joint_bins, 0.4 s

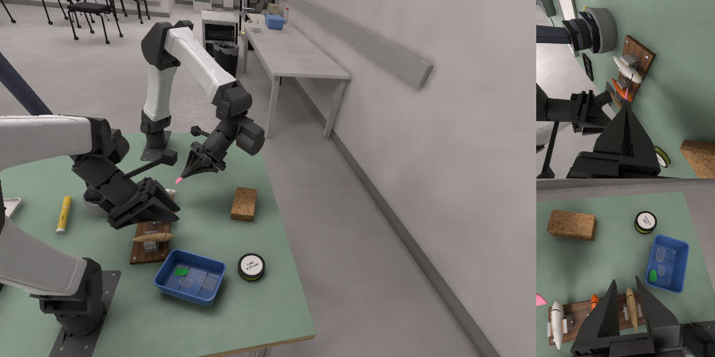R joints 86 -17 134 67 126 -102, 206 -127 112, 58 -10 -81, 11 -98 19, 32. L joints 41 21 96 72 39 -35, 205 19 100, -58 -52 -63, 70 8 -71, 0. Camera 325 -536 567, 14 75 -64, 99 -9 11

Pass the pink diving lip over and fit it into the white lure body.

128 128 128 128 128 128 108 128 127 140 115 127 127 0
